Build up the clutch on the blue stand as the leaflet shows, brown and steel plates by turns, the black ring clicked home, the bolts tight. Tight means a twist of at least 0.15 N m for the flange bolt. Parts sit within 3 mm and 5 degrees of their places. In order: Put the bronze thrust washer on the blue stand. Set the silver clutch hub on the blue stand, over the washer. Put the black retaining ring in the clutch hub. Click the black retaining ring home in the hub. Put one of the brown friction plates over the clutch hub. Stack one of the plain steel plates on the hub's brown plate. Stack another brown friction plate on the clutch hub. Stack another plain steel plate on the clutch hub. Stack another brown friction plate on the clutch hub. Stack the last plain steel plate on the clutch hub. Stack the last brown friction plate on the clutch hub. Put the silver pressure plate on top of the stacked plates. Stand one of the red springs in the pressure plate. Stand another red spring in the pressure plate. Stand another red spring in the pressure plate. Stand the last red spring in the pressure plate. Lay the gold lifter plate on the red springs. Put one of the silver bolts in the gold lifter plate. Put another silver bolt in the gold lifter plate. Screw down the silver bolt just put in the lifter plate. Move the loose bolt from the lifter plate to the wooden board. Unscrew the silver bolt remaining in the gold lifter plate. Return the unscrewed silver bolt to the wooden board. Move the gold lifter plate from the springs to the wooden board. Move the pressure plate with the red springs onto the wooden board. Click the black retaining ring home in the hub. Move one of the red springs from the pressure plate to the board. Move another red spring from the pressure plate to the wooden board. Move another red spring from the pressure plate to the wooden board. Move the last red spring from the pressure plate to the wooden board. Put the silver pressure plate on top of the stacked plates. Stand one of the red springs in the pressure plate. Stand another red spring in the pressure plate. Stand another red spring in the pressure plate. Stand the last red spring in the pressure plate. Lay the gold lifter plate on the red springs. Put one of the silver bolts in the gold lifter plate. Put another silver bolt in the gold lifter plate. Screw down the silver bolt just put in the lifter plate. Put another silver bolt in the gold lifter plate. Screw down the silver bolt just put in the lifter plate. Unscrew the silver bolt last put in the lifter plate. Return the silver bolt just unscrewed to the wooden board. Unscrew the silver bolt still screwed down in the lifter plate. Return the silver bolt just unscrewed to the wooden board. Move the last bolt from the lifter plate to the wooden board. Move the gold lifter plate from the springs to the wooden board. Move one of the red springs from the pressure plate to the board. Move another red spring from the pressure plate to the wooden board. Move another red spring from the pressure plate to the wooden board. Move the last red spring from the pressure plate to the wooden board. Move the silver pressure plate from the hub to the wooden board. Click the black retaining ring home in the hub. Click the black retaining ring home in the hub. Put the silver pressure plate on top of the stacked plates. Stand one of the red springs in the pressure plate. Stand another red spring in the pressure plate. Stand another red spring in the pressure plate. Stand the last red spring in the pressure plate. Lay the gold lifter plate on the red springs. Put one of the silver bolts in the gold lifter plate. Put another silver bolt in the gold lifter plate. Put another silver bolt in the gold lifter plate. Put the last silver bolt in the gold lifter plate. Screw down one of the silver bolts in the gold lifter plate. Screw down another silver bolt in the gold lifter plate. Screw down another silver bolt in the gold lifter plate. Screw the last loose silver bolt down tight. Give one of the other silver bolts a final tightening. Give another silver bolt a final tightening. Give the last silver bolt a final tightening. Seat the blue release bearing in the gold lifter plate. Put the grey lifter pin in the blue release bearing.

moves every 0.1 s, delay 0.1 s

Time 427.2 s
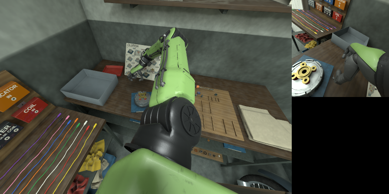C552 R484633392501597475400500498029t516517607i516578608m506543575r490540566e532546354 E434552

R499523501e500522500
R499522501e500522500
R500523501e500522500
R500524501e500522500
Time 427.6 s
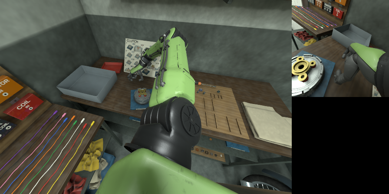C552 R484633392501597475400500498029t516517607i516578608m506543575r490540566e532546354 E434552

R500524500e500522500
R499523500e500522500
R499522501e500522500
R499519501e499521500
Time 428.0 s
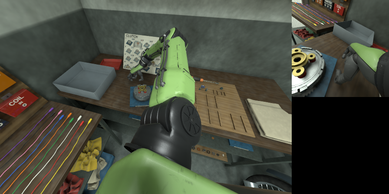C552 R484634392501597475400500498029t516517607i516578608m506543575r490540566e532546354 E434552

R499514501e499518500
R500508501e499511500
hold
R500500498
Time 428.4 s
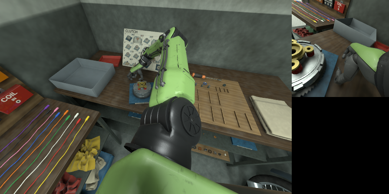C552 R484632392500597474400500498029t516517607i516578608m506543575r490540566e531546354 E434552

hold
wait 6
R500500500
hold
hold
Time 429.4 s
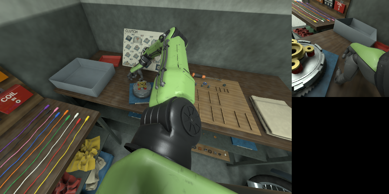C552 R484632392500597474400500498029t516517607i516578608m506543575r490540566e532546354 E434552

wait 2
R500501500
R500502499
R500503499e500503500
R500504500e500505500
R500504501e499505500
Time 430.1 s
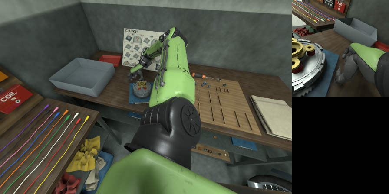C552 R484632392500597474400500498029t516517607i516578608m506543575r490540566e532546354 E434552

R499503500e500504500
R500504499e500504500
R500504499e500504500
R500505500e500505500
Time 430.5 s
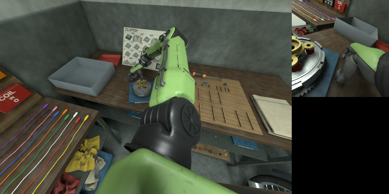C552 R484632392500597474400500498029t516517607i516578608m506543575r490540566e532546354 E434552

R500505500e500505500
R500505500e500505500
R500504500e500505500
R500504500e500505500
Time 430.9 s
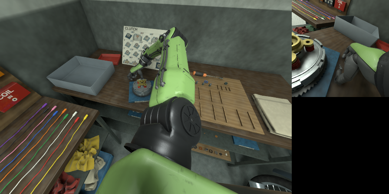C552 R484632392500597474400500498029t516517607i516578608m506543575r490540566e532546354 E434552

R500504500e500504500
R500504500e500503500
R500503499e500503500
R500502499e500502500
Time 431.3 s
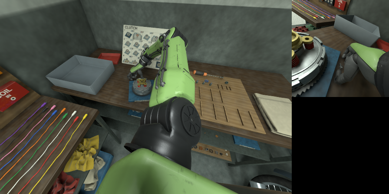C552 R484632392500597474400500498029t516517607i516578608m506543575r490540566e532546354 E434552

R500502500e500502500
R500502500
hold
hold
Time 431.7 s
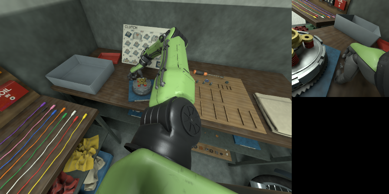C552 R484632392500597474400500498029t516517607i516578608m506543575r490540566e532546354 E434552

R498500500500501500500
R496500500500502500500
R495500501500502500500
R496499502501502500500
R496499502501503500500
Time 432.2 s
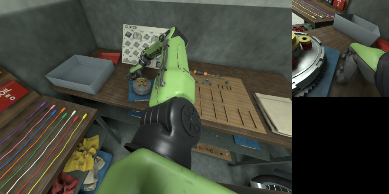C552 R482632392500597474400500500029t516517607i516578608m506543575r490540566e531546354 E434552

R496500503500504500500
R497500504501504500500
R497500504501504500500
R497500504501504500500
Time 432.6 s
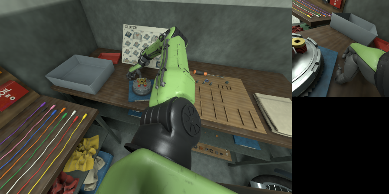C552 R481632394499597475400500505029t516517607i516578608m506543575r490540566e531546354 E434552

R497500504500504500500
R497500504500505500500
R497500504501505499500
R497499504501504499500
